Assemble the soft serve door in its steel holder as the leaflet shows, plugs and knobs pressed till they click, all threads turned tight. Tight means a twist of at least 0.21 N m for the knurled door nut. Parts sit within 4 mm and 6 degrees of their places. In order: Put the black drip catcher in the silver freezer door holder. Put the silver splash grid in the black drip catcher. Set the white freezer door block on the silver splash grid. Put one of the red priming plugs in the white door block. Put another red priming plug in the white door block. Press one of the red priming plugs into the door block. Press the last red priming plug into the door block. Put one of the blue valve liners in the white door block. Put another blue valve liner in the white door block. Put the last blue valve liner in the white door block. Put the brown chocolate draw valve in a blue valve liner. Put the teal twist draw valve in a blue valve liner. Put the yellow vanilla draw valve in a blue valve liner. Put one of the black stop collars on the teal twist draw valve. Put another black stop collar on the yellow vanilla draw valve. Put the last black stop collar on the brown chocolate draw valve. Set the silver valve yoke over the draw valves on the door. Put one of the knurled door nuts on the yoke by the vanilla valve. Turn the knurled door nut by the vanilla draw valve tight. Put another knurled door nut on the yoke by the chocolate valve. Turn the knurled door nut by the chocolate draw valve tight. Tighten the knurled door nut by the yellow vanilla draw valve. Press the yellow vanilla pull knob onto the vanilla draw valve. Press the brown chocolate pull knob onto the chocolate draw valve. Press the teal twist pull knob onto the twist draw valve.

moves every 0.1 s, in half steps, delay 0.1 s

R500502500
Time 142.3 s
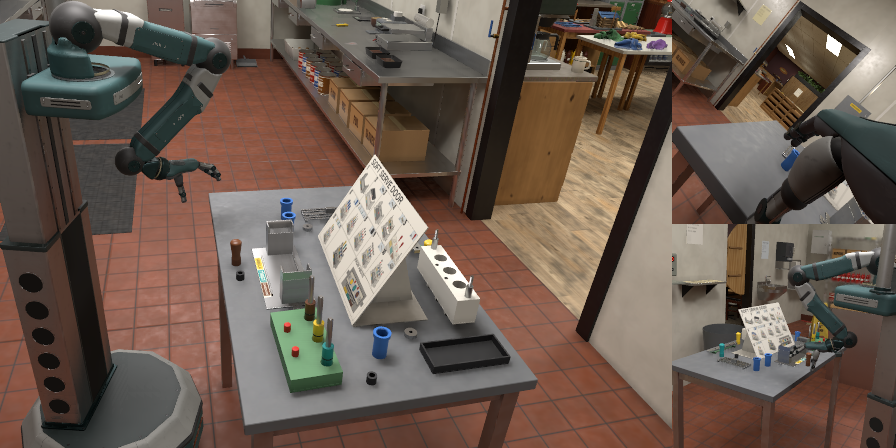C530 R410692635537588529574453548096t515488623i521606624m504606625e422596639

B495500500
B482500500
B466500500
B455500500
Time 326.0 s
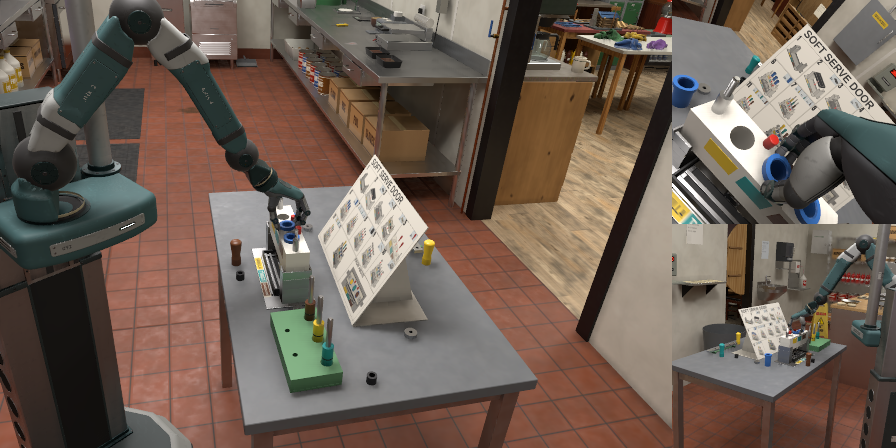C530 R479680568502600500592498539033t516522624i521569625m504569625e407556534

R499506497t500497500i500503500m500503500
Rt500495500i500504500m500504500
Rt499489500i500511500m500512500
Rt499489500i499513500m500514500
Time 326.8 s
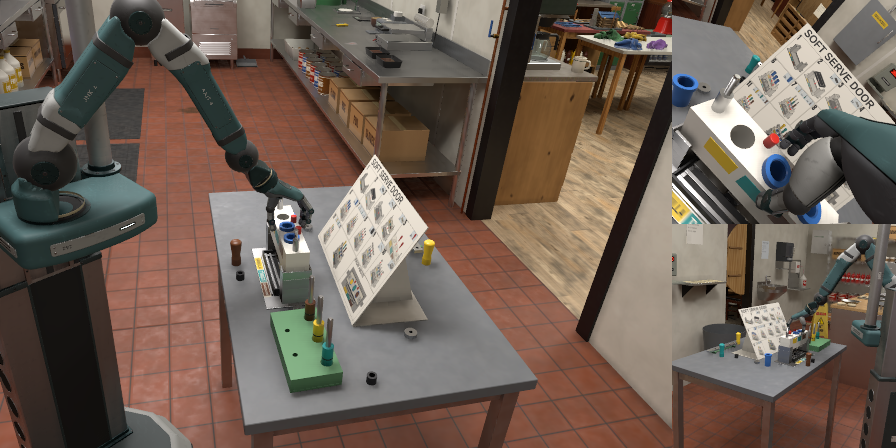C530 R479680568502600500592498539062t515510624i520587625m505587625e407556534

R500488500
R499466502i500498500m500498500
R498436516500496500500
R498410540499492502500t500498500i500502500m500501500
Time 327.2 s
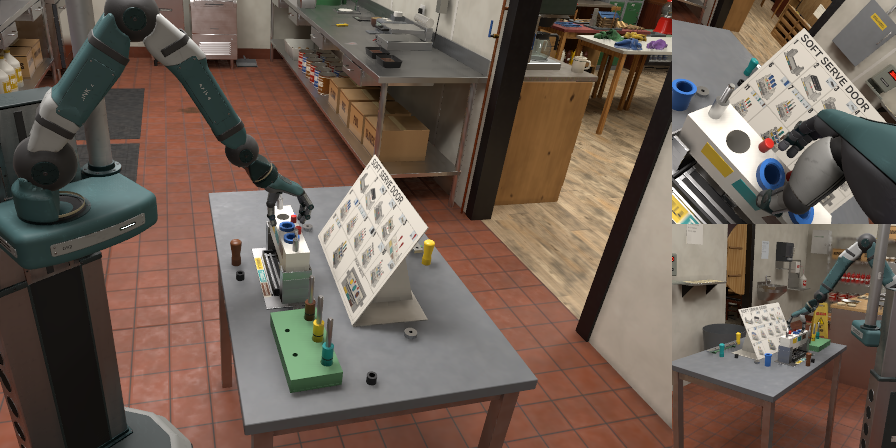C530 R479676568502600500592498539057t515511624i521583625m504583625e405554533

R498418577499486502500
R498448611499480502500
R499478630499476502500
R498496639500476500500
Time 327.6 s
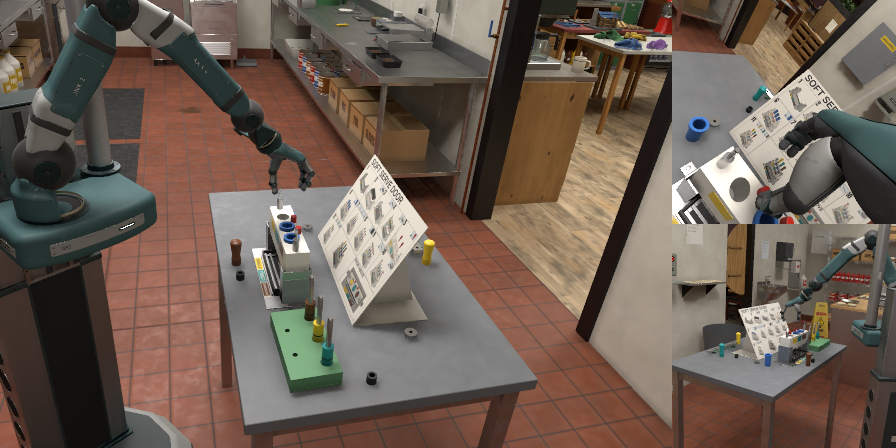C530 R478661585501600500587499550060t515509624i521584625m504584625e397550534

R495508640502478501500
R494520639502480501500
R495554618502482501500
R496592588500488500500
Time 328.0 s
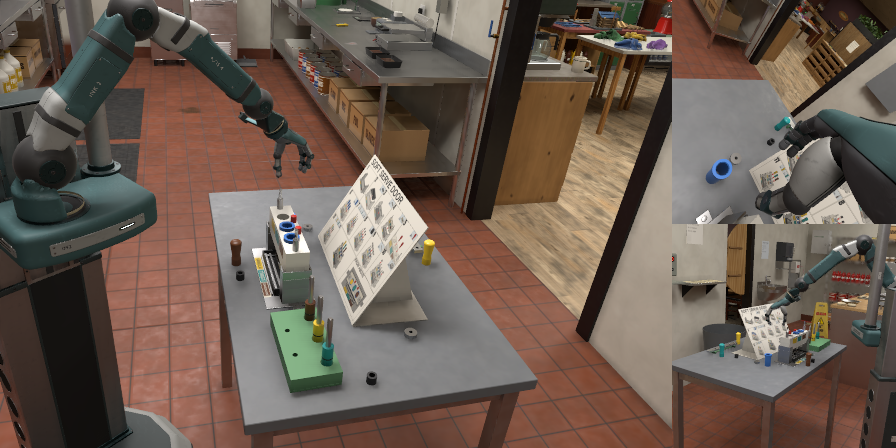C530 R478663614500600500578500563060t515509624i521584625m504584625e402557547

R497608552502494501500
R496608522503498499500
R496584505
R498558499
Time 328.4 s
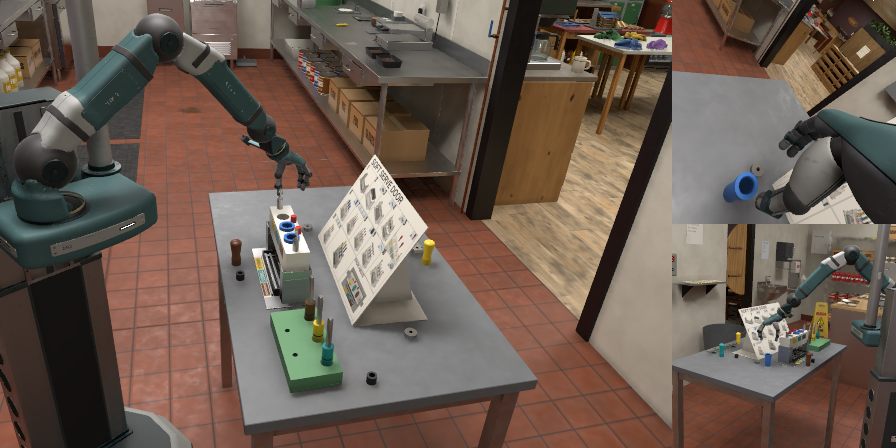C530 R477684623500600500575500566060t515509624i521584625m504584625e410570558

R498530499
R498514499
hold
hold
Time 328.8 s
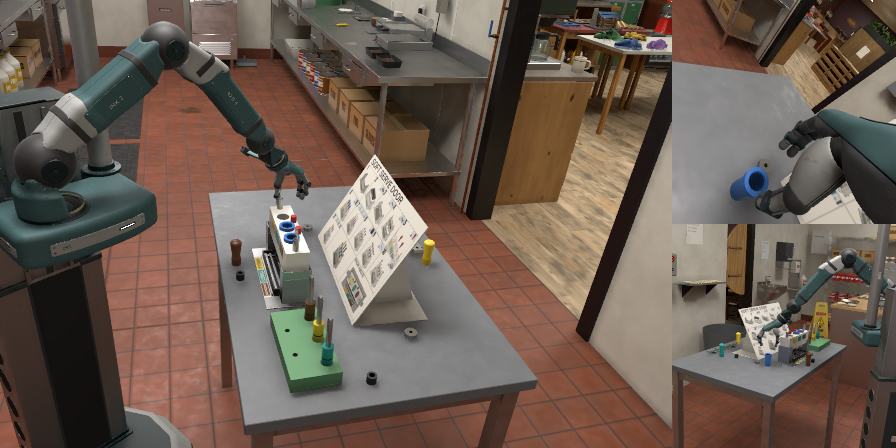C530 R477689623500600500575500566060t515509624i521584625m504584625e412574560

R500520500
R500538500t500501500i500499500
R498552499t500506500i500496500m500499500
R500554500t500504500m500496500
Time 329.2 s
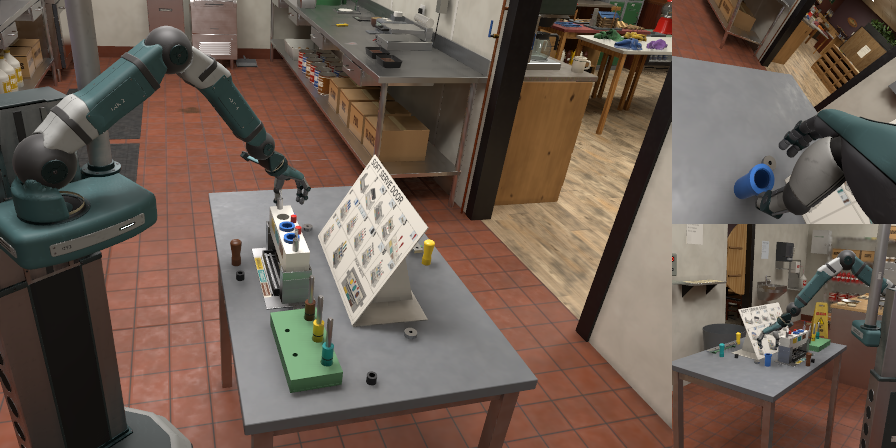C530 R477694623500600500575500566060t515510624i521584625m504584625e414576562

R499546497t500505500i500497500m500498500
R501534498t500501500m500498500
R500518500t500506500i500496500m500499500
Rt500499500i500500501
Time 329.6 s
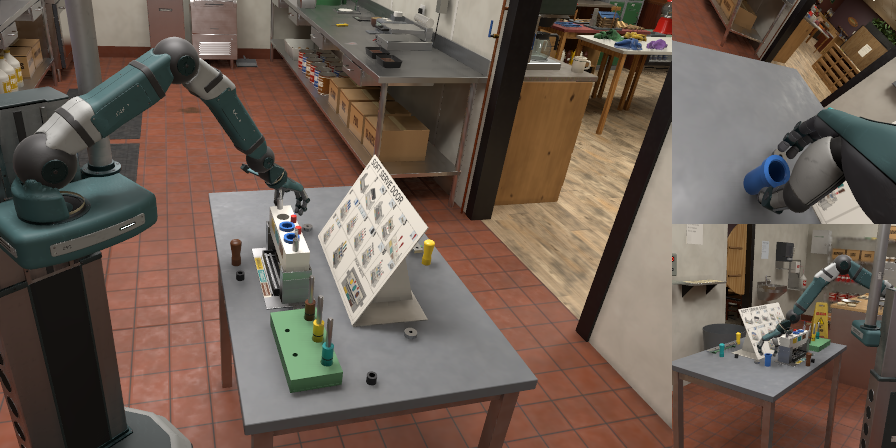C530 R477703623500600500575500566052t515514624i521580625m504581625e416582564

Ri500501500
Rt500504500i500495500m500495500
Rt500504500i500495500
Rt500505500i500495500m500495500
Rt500504500i500495500m500496500
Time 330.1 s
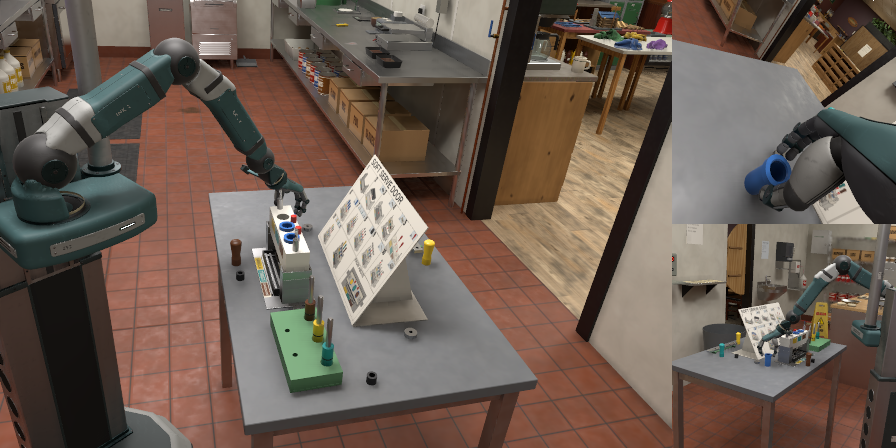C530 R477703623500600500575500566044t515518624i521576625m504577625e417582564

Rt500504500i500495500m500496500
Rt500504500i500495500m500496500
Rt500499500i500497500m500496500
Ri500500499m500496500
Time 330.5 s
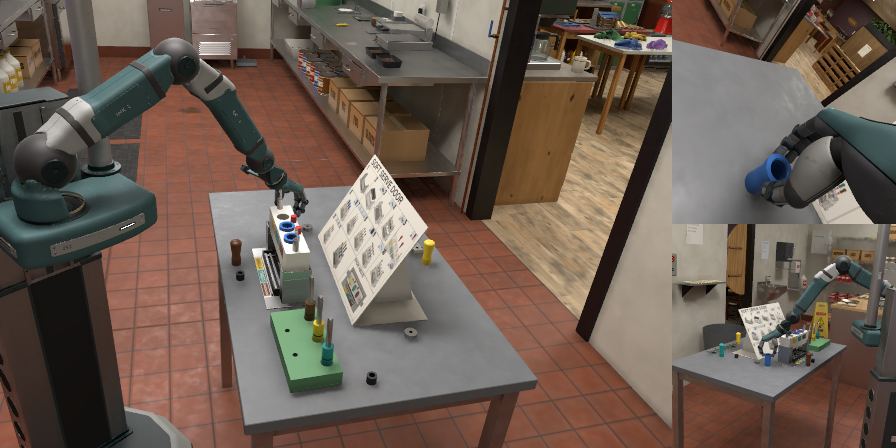C530 R477703623500600500575500566036t515521625i521571626m504572625e417582564

Rt500505499i500497499m499500500
Rt501513498i500493499m500500499
Rt501518496i499490498m500498499
Rt501515497m500496499
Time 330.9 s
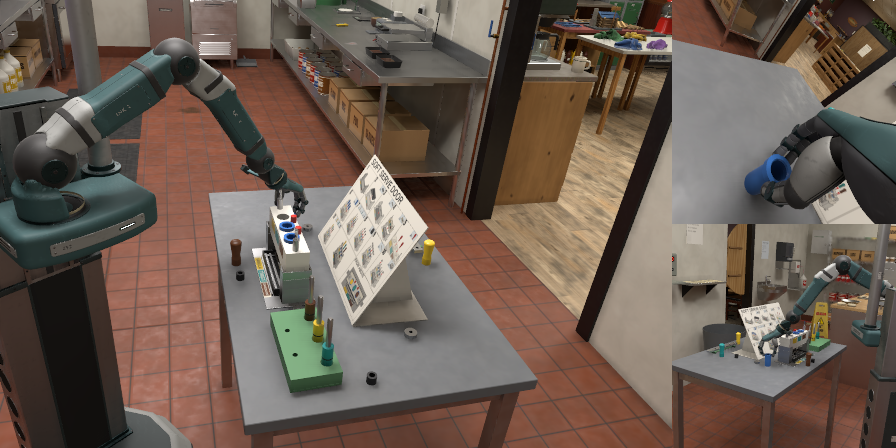C530 R477703623500600500575500566034t515522624i521570625m504571625e417582564

Ri499489497m500495499
Rt501514497i500488497
Rt501515497
hold
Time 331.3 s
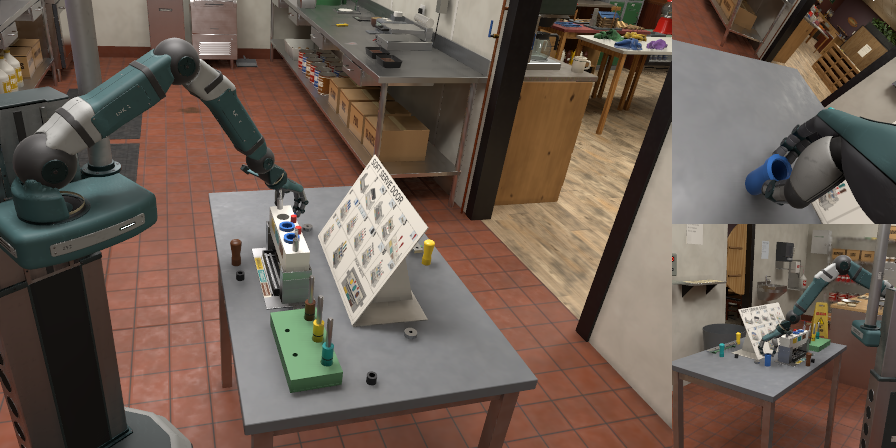C530 R477703623500600500575500566033t515523624i521569625m504571625e417582564

Rt501516496
hold
Rt502517496i499488497m501495498
R498498499
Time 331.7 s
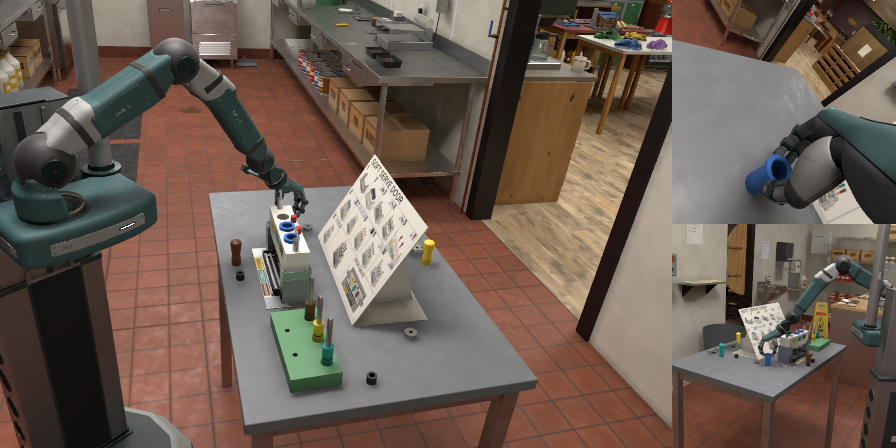C530 R477703623500600500575500566032t515523624i522569625m504571625e417582564

R498484499
R500464500
R501432498
R501402498
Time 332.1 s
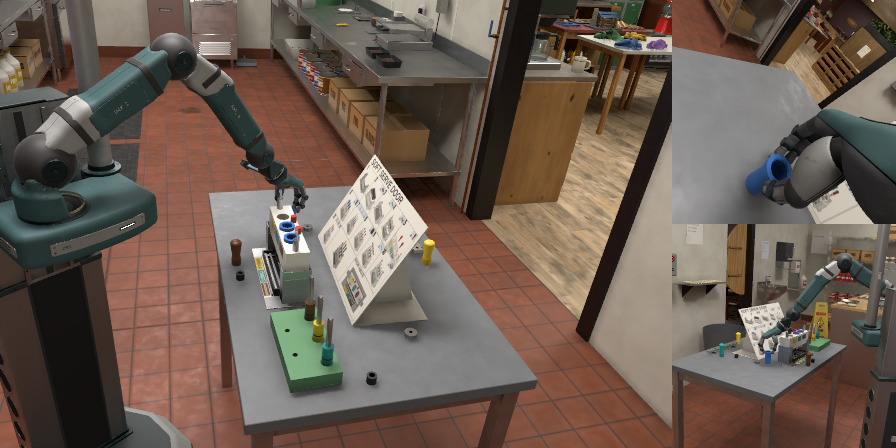C530 R477697623500600500575500566032t515523624i522569625m505571625e415580563

R499382497
R498378495
R501380481499502502500
R502388462499506502500
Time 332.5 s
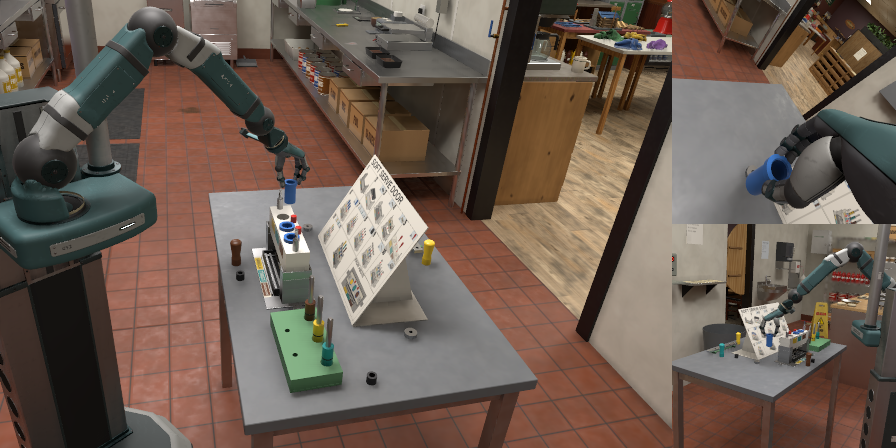C530 R477673622501600501575499566032t515523624i522569625m505571625e408566556

R501404432500510500500
R501422408500514500500
R497440392499516502500
R495458385499518502500
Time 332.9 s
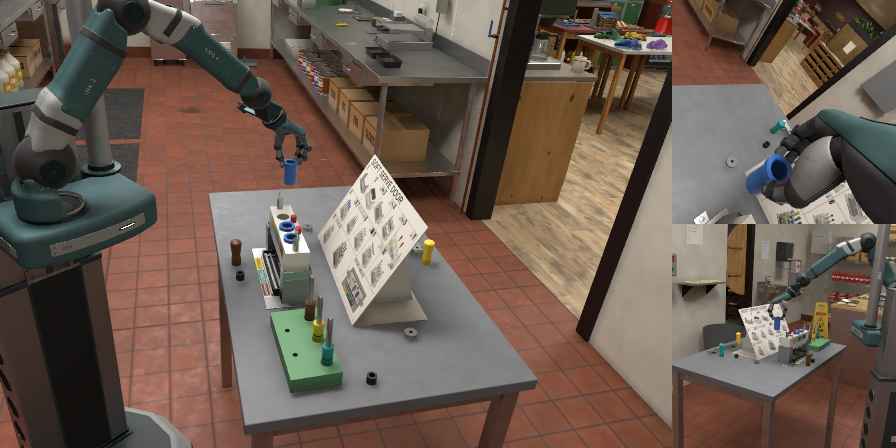C530 R477653607501600501580499560032t515523624i522569625m505571625e398554544

R491490385500518500500
R489520395498516499500
R493552429497510501500
R499570463499506502500
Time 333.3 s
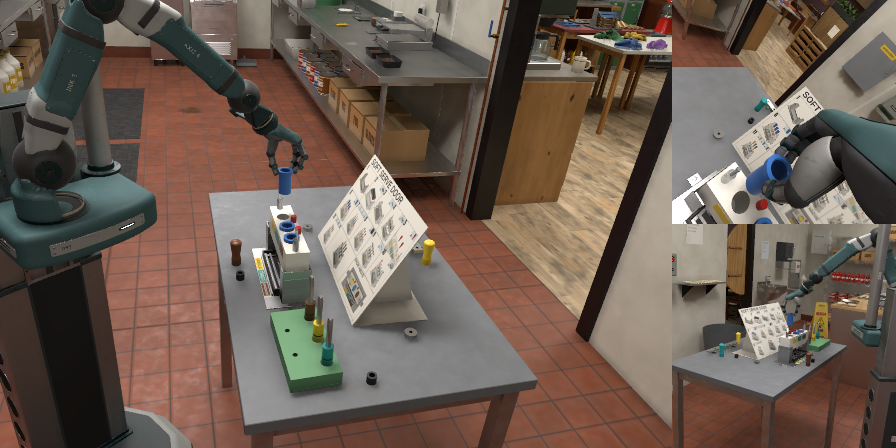C530 R475652585501600501587499549032t515523624i522569625m505571625e391547533

R503564486
R502542494
R500520496
hold
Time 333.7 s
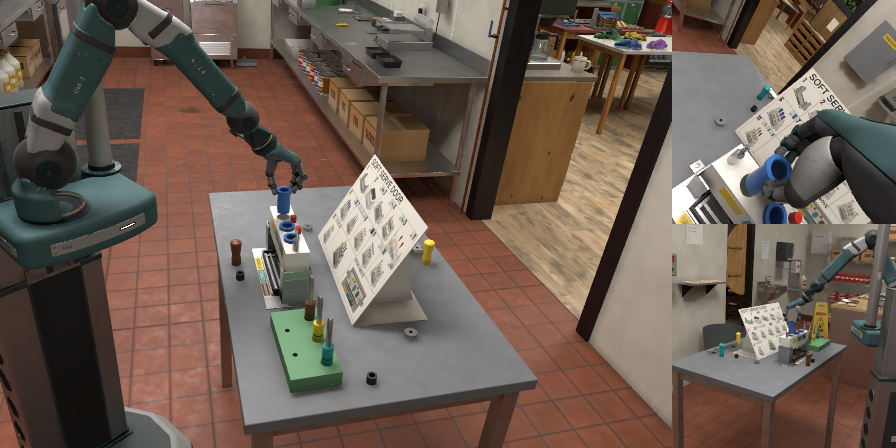C530 R475663582500600501588499548032t515523624i522569625m505571625e396549534

hold
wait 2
R498504499503502499500
R497506501504504500500
R497508501504504500500
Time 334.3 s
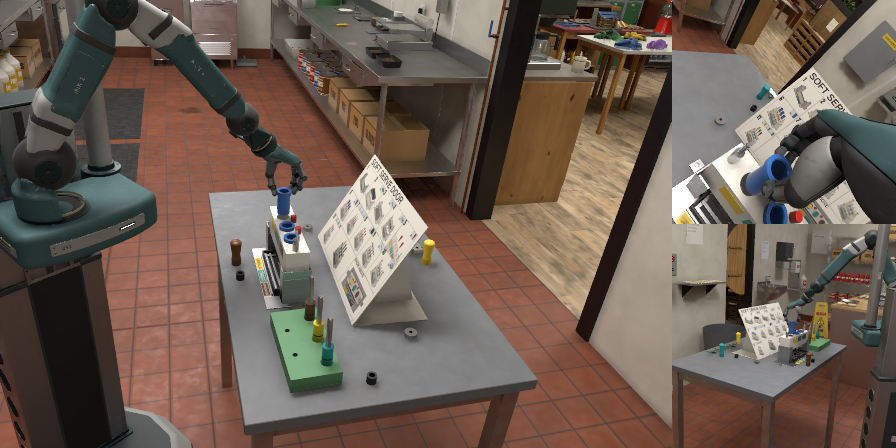C530 R475664582501600501588499547032t515523624i522569625m505571625e397550535

R498510499504504500500
R498512499503502499500
R500512500
R500512500
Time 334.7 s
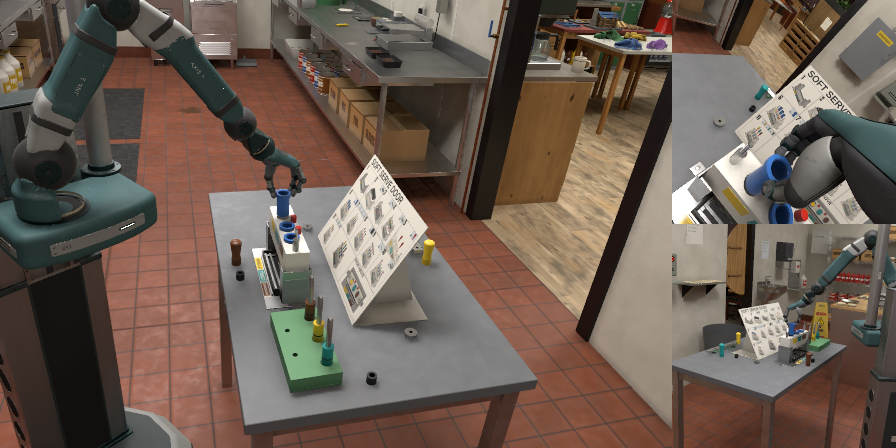C530 R475665582501600504589497545032t515523624i522569625m505571625e397550535

R500512500
R500512500
R500514500
R498514499t503517496m500495499
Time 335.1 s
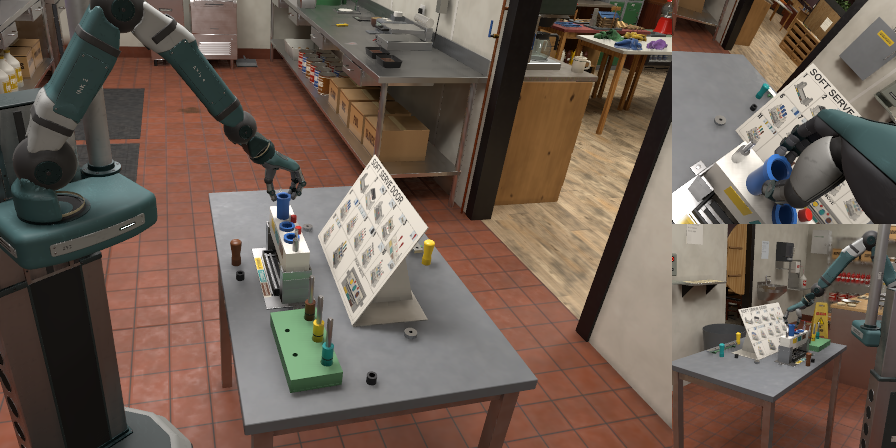C530 R475668582501600504589497545032t515523624i522569625m505571625e399551536

R498514499
R501512498
R501512498
R500512500
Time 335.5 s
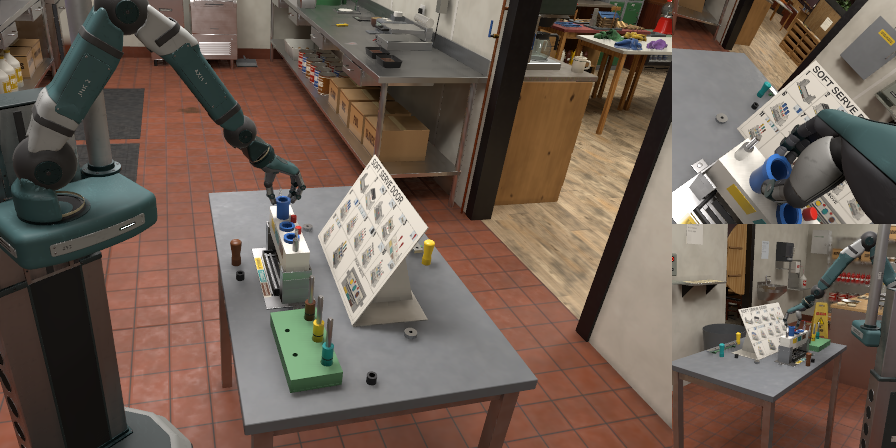C530 R475670582501600504589497545032t516523624i521569625m504571625e400552537

R498514499
R500514500
R500514500
R500512500
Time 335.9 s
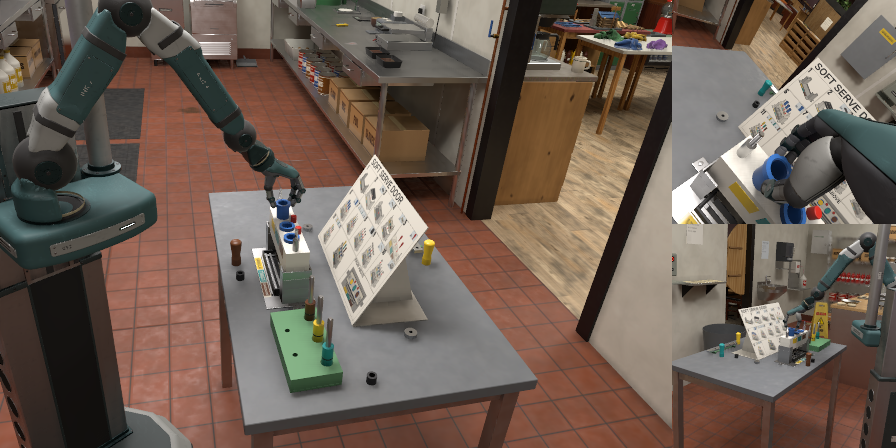C530 R475673582501600504589497545032t516523624i521569625m504570625e402553537

R498512499
R498512499
R500514500
R500514500
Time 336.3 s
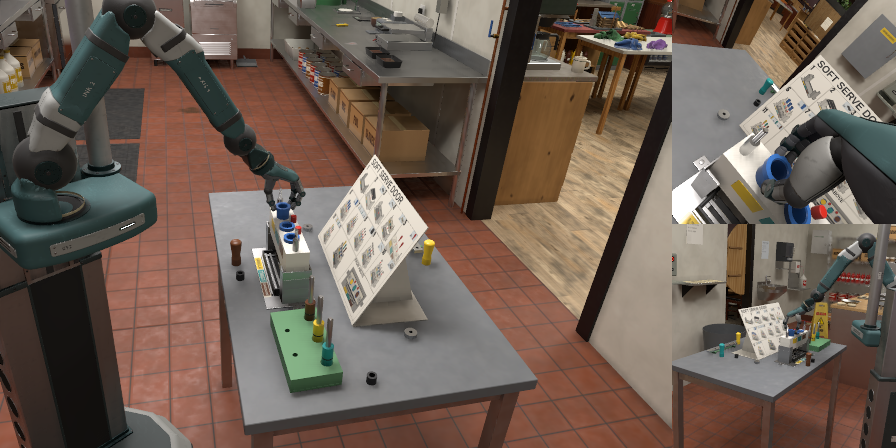C530 R475675582501600504589497545032t516523624i521569625m504570625e403554538

R500512500
R498512499t501517496m500496499
R498512499
R500514500
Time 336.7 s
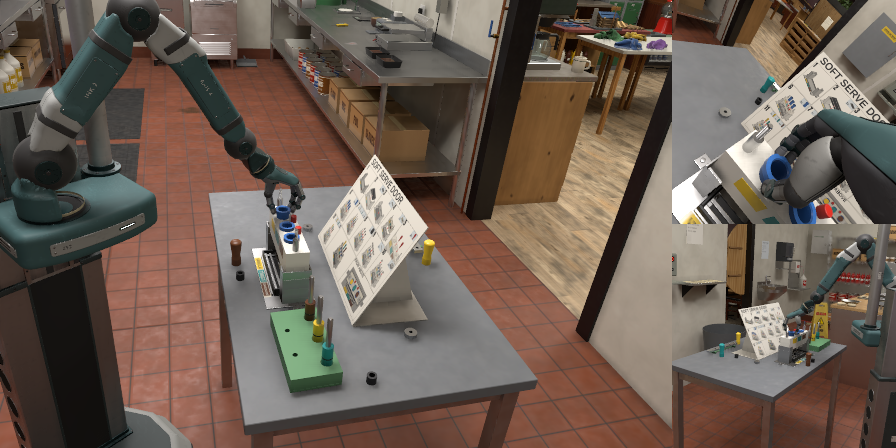C530 R475677582501600504589497545032t516523624i521569625m504571625e404555539

R500514500
R498512499
R498510499
R500502500
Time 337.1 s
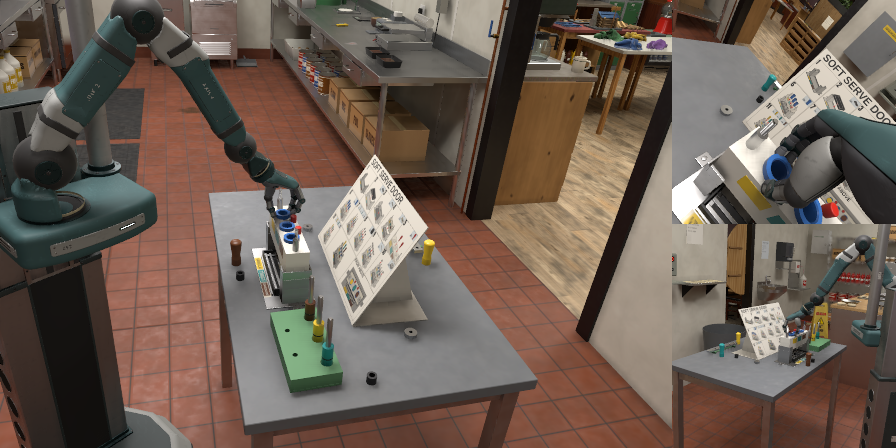C530 R475680582501600504589497545032t516523624i521569625m504571625e406556540

hold
hold
hold
Rt500516497i499487497
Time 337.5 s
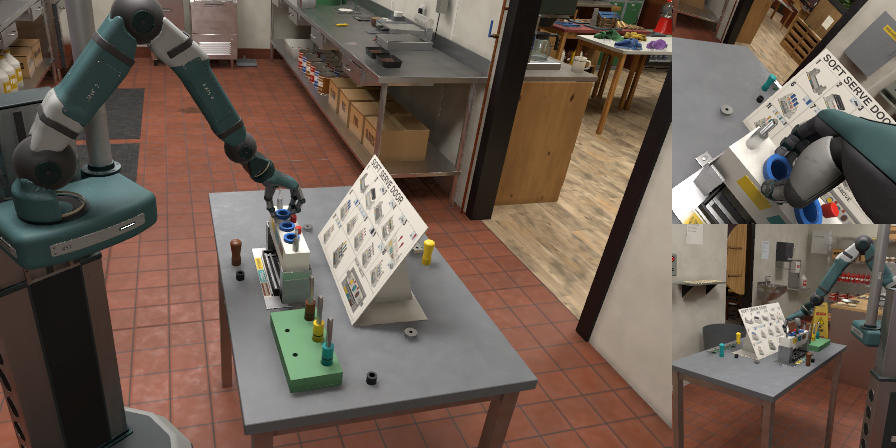C530 R475680582501600504589497545032t516523624i521569625m504571625e406556540

hold
Rt500513497i499490497m500496499
Rt501505499i500496499m500499500
Rt501499500i500501500m500501500
R498502499t501498500i500503500m500503500
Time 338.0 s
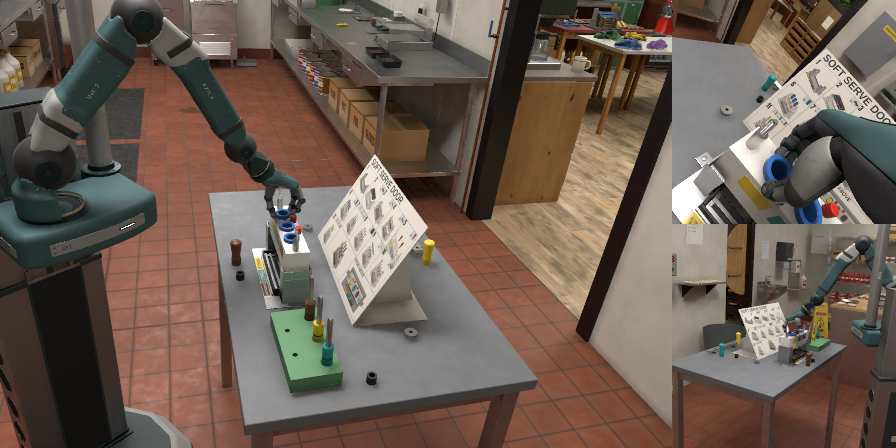C530 R475680582501600504589497545033t515522624i521569625m504571625e406556540

Rt500496500i500505500m500505500
Rt500489500i500513500m500511500
Rt500491500i500511500m500508500
Ri500506500m500505500
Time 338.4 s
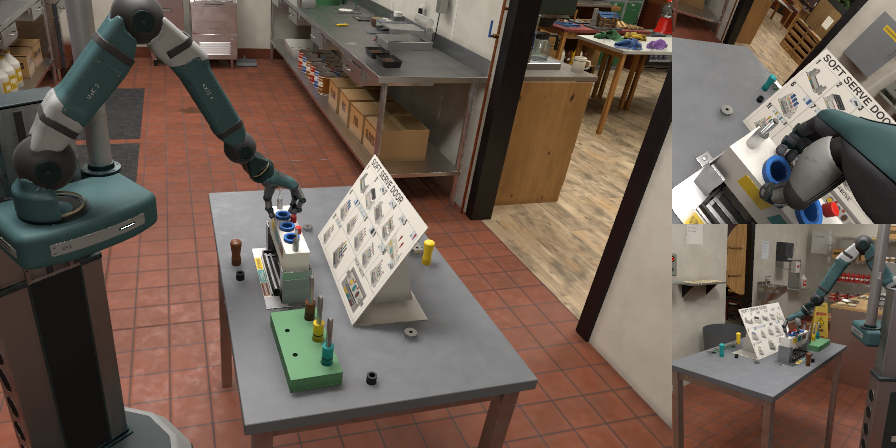C530 R475680582501600504589497545045t515517625i521576626m504577625e406556540

hold
hold
R500500500
R501486498
R501470498
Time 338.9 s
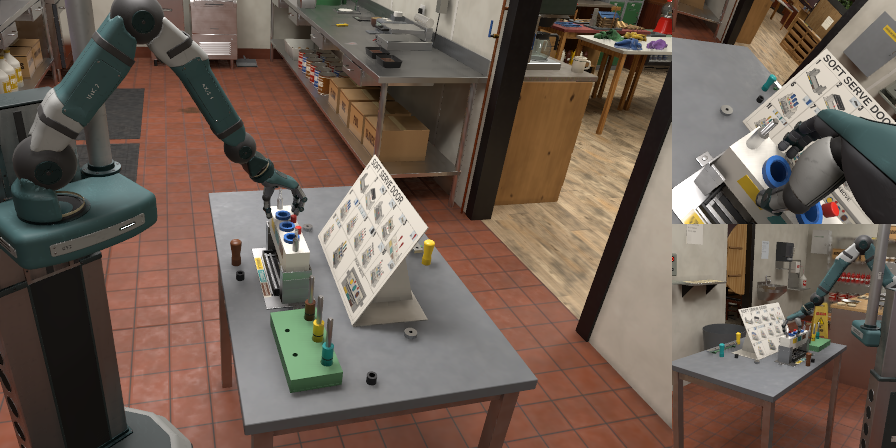C530 R475680582501600504589497545056t515511624i521582625m504582625e406556540

R502454488500502500500
R507446475500506500500t500506500i500495500m500495500
R517454444499512502500t500512500i500488500m500488500
R525466413497518501500t500504500i500499500m500499500
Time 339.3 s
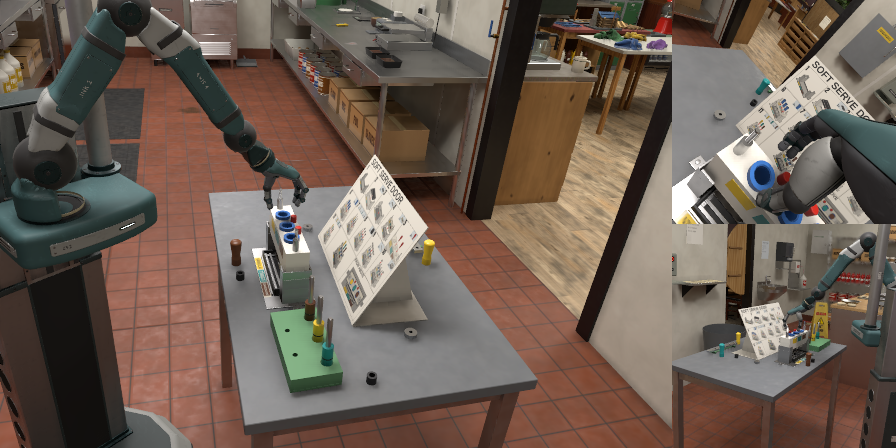C530 R476671580502600504590497543054t515512624i521581626m504581625e400552536

R534478391497522501500t500508499i500496499m500499499
R537484381497524501500t500504500i500495500m500496500
R539488378497526501500i500495500m500495500
R537490375497526501500i500497500m500496500
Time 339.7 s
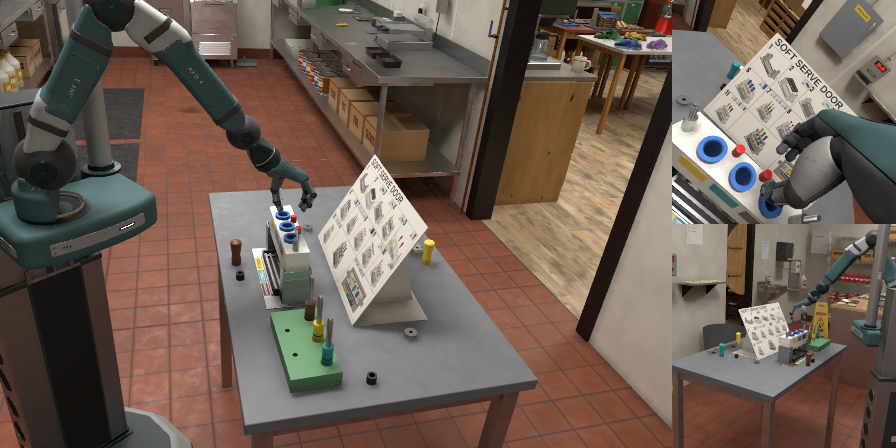C530 R482665560501600503596498529038t516522624i521574625m504575625e398549527

R538490373497526501500t500505499i500497499
R538490373497526501500t499500500i500499500m500498500
R538494373497524501500t500505499i500497500
R537504377497524501500t500498500i500501500
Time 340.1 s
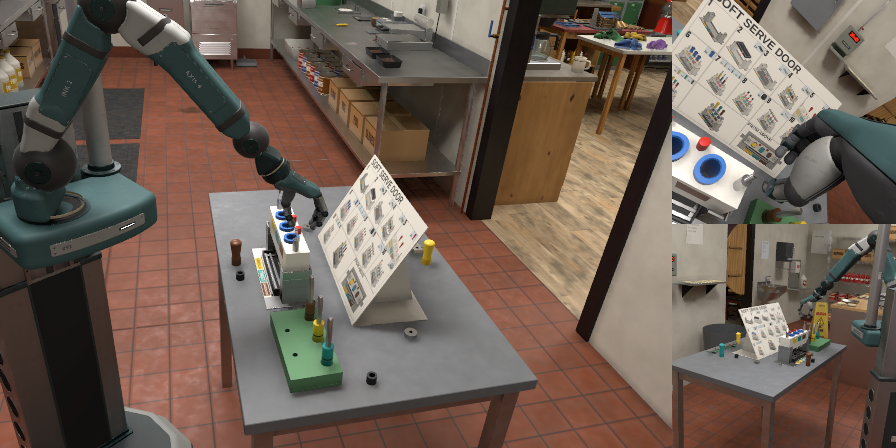C530 R490662535500600502599499510030t515525624i521570625m504571625e399549520

R529526398498518499500i500501500
R521546424498512499500
R512548458498506499500
R505536481
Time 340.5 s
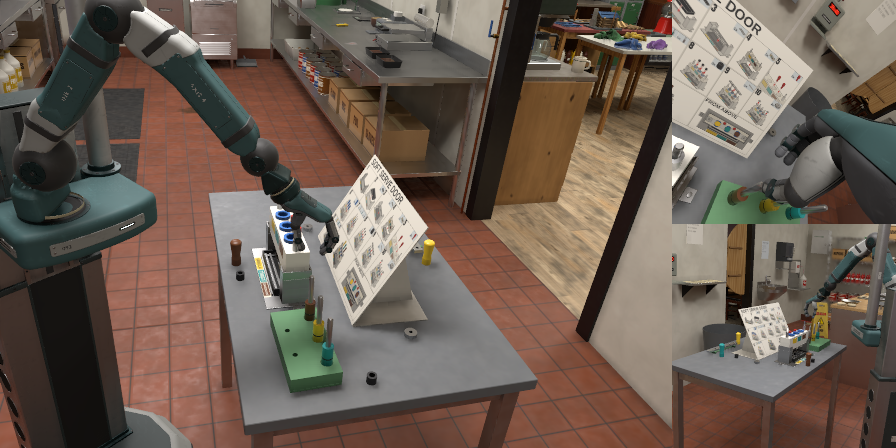C530 R496666515500600500600500497032t515524624i521570625m504570625e405552514

R499520491
hold
hold
R500502500
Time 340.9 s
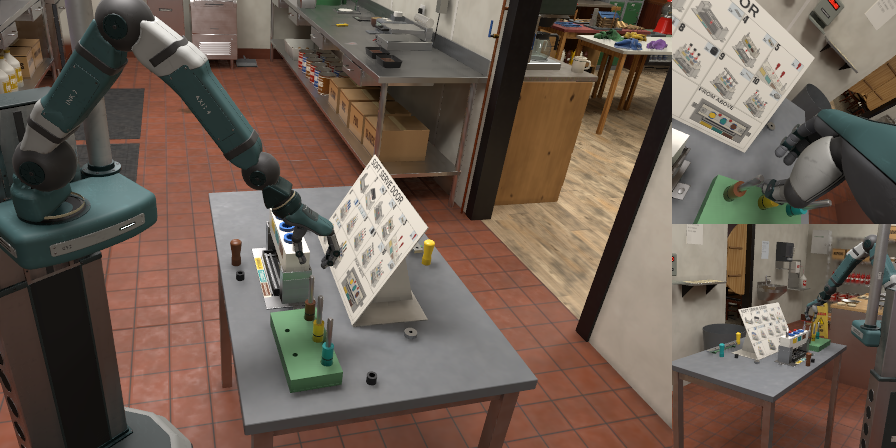C530 R497671513500600500600500496032t515523624i521570625m504570625e409554513

R500504500
R500518500
R502536501t500503500i500497500m500497500
R502552501i500499500m500499500
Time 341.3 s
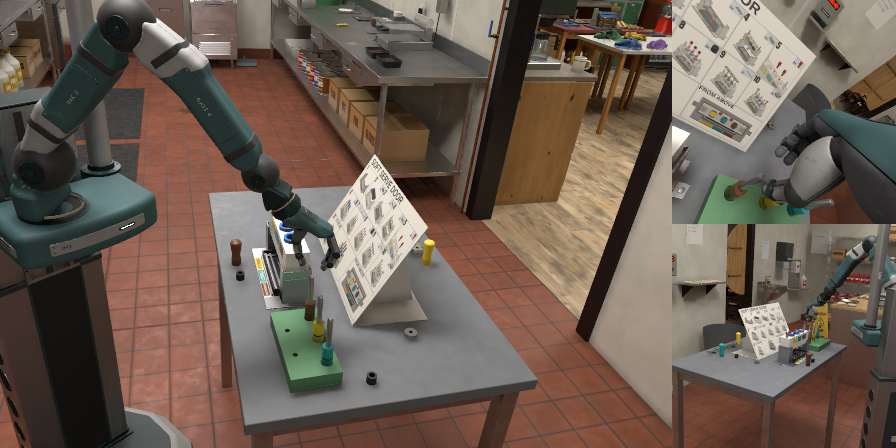C530 R497673513500600500600500496032t515524624i521570625m504570625e409555513

R500556500i500498500m500497500
R498548499m500499500
R498534499t500501500i500498500m500498500
R500518500t500503500
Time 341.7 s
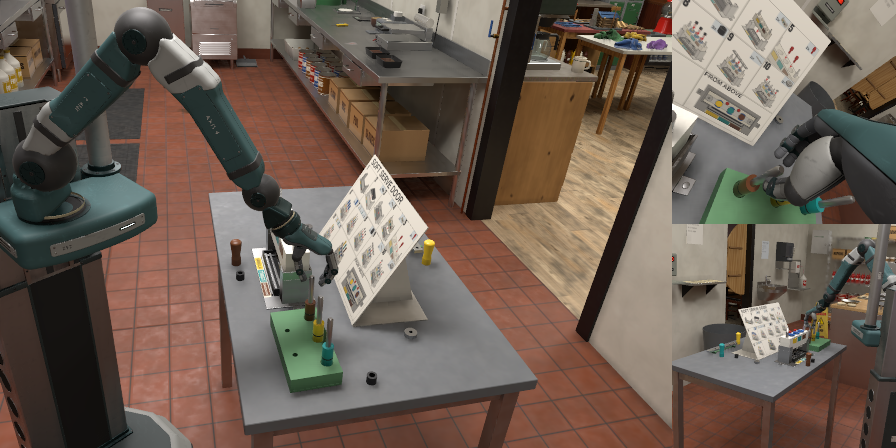C530 R497683513500600500600500496027t515526624i521568625m504567625e416560513

R500508500t500501500
Rt500503500i500498500m500499500
Ri500497500m500497500
Rt499503500i500496500m500496500
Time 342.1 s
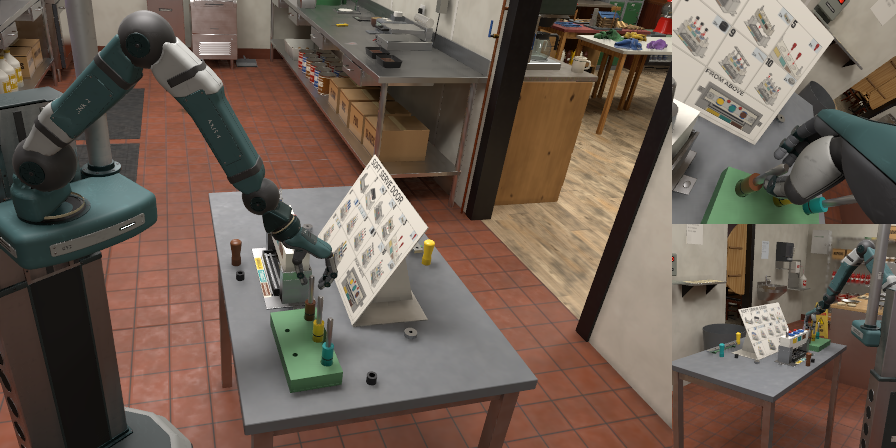C530 R497685513500600500600500496022t516529624i521566625m504566625e417561513

Rt499503500i500496500m500496500
Rt500503500i500496500m500495500
Rt500503500i500496500m500495500
Rt500503500i500496500m500495500
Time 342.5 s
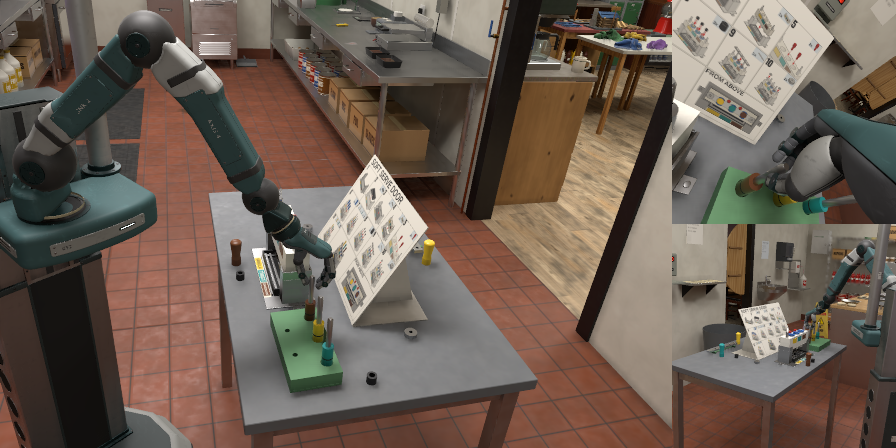C530 R497685513500600500600500496014t515532624i521561625m504560625e417561513

Rt500503500i500496500m500495500
Rt500503500i500495500m500495500
Rt500504500i500495500m500495500
Rt500499500i500498500m500499500
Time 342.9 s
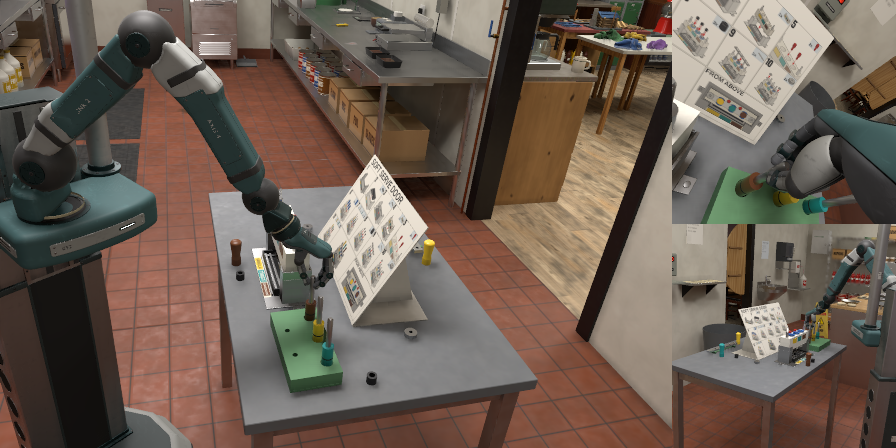C530 R497685513500600500600500496006t515534624i521556626m504555626e417561513

Rt500505499i499498499m500499499
Rt501510497i499496498m500498498
Rt501513496i499494497m500497498
Rt501508497i500496498m500498499
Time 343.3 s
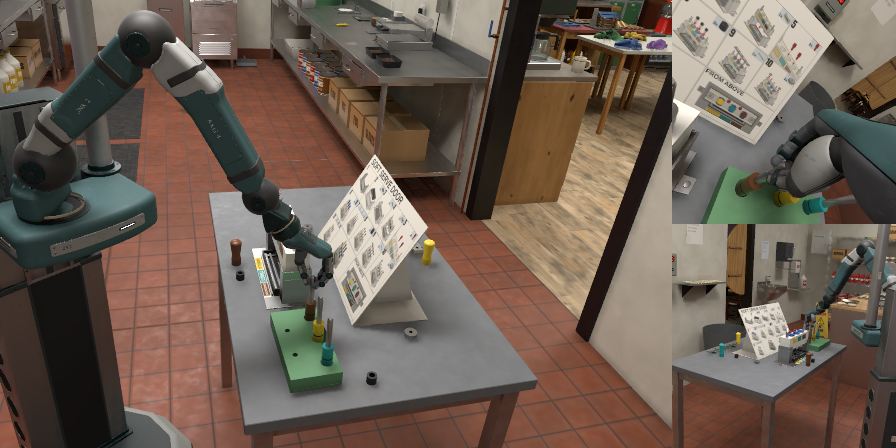C530 R497685513500600500600500496004t515536624i521555625m504554625e417561513

hold
Rt500506498
hold
hold
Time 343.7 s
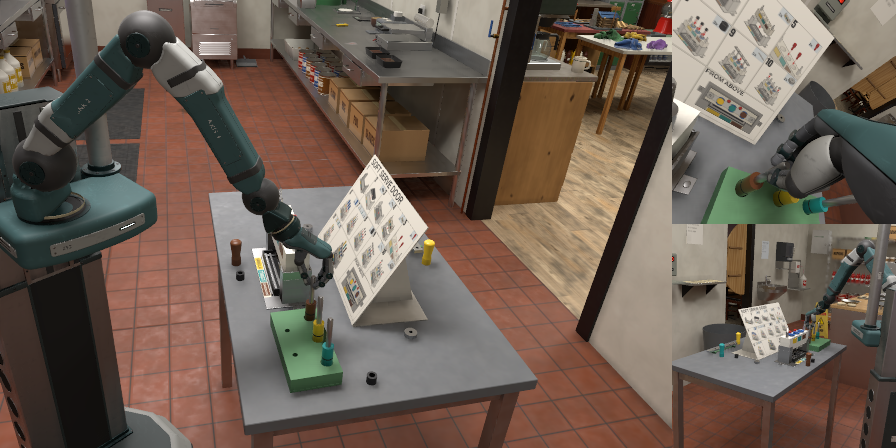C530 R497685513500600500600500496004t515536624i521556625m504554625e417561513

R500484500
R500466500
R495448502
R484438509
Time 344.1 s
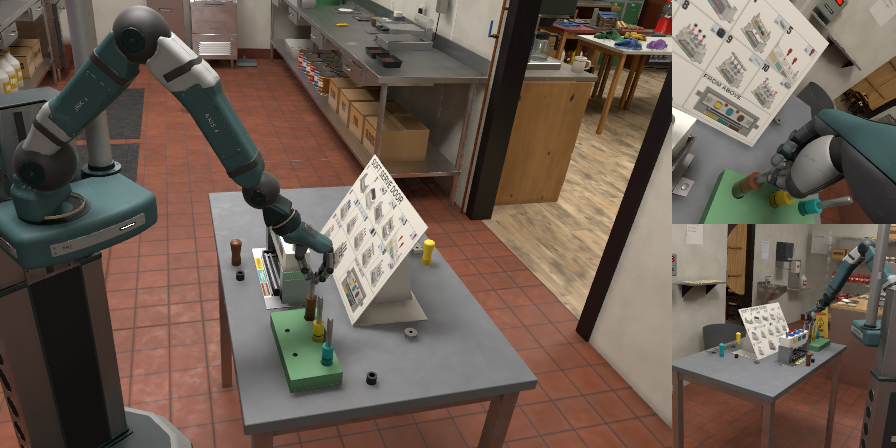C530 R497680513500600500600500496004t515536624i521556625m504554625e415559513

R458436525500496500500t500508497i499494498m501497498
R432436542500490500500t501509497
R417434554500488500500t501510497m500496498
R415432559499486502500i500494498
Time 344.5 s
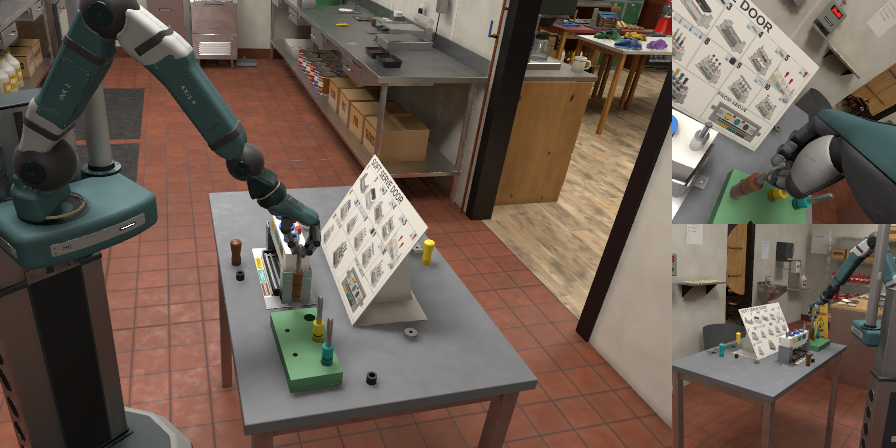C530 R487666519501600500600499501004t515536624i521555625m504554625e402550515

R426432570499482502500
R449432583499478502500
R489438596500478500500
R525448602502478501500
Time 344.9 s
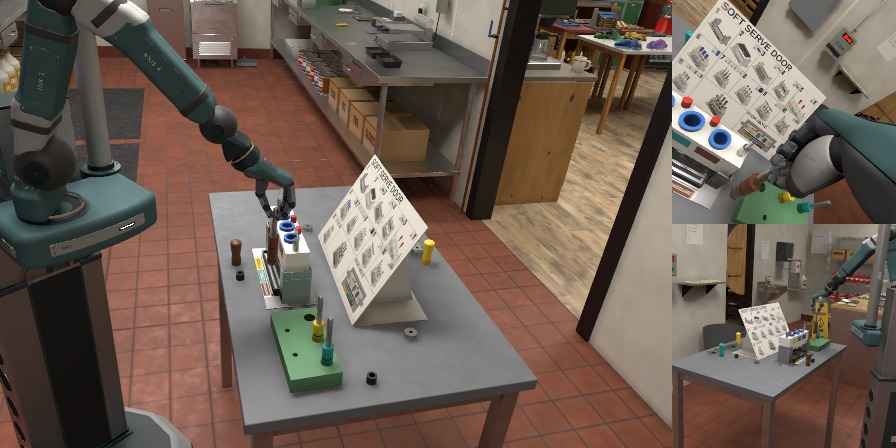C530 R473651533501600499599499514003t515537624i522556625m504554625e381542517

R545462595501480503500
R544478579499484502500
R532494555500490500500i499492497
R517506532
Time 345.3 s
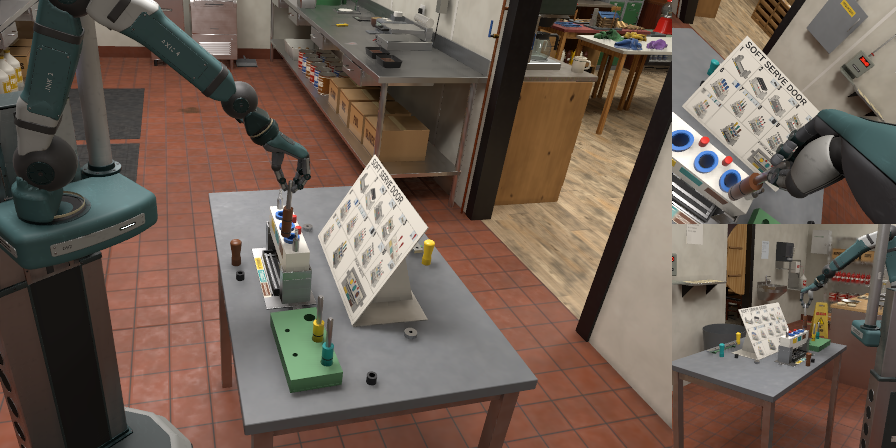C530 R482644550501600499596500527003t515537624i522556625m504554625e383543521

R506508517503498499500
hold
hold
hold
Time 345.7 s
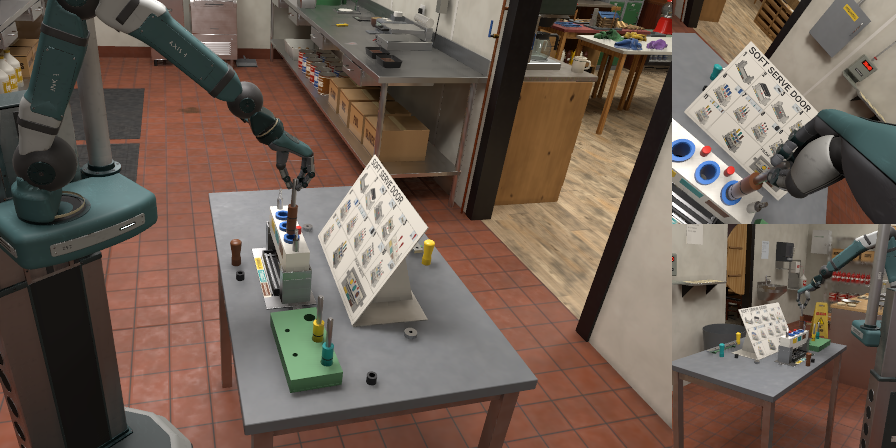C530 R483645553501600500596499528003t515537624i521555625m504554625e386543522

hold
R498506499500498496500
R494510498500498494500
R494510498
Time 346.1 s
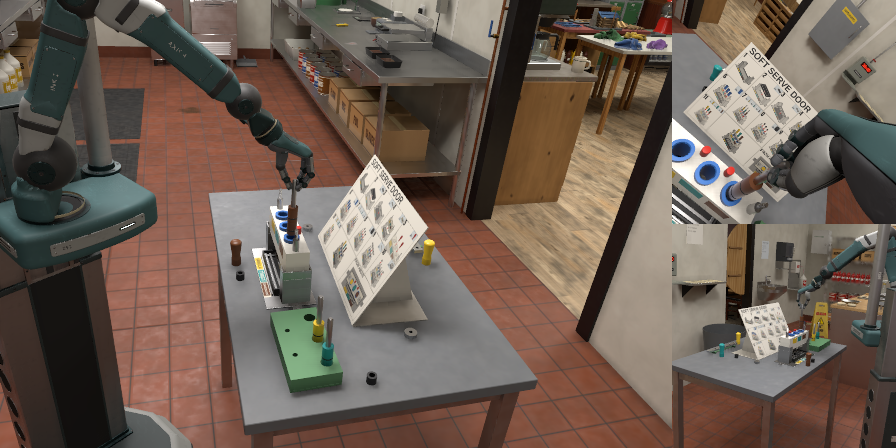C530 R483646553503600500596497529003t515537624i521555625m504554625e386543522

R498512499501500498500
R500514500
R500514500
R500512500
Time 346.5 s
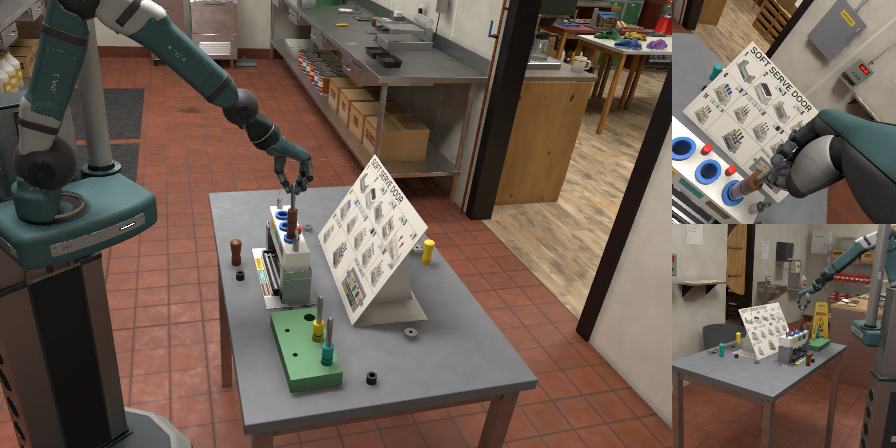C530 R482648553504600500596496529003t515537624i521555625m504554625e386544522

R500512500
R500512500
R498512499
R498514499
